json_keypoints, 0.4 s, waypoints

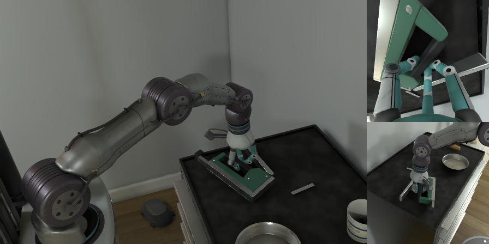R 526 223 36, 6 3 -100, 86 51 7, 8, tips 0 -23 123, 4 2 122, -4 3 120. Camera 214 -641 837, 15 81 -57, 96 -25 -11
{"arm": {"points": [518.4, 219.3, 155.7, 513.5, 215.4, 35.0, 537.7, 229.7, 36.9], "thumb": [0.0, -22.9, 122.9], "index": [3.8, 2.2, 122.0], "middle": [-4.4, 2.5, 120.1]}}

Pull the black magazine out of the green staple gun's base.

{"arm": {"points": [489.4, 206.1, 171.1, 505.3, 211.7, 50.4, 540.5, 231.1, 63.3], "thumb": [0.0, 10.1, 101.9], "index": [-13.2, -20.8, 101.0], "middle": [17.6, -11.5, 98.1]}}
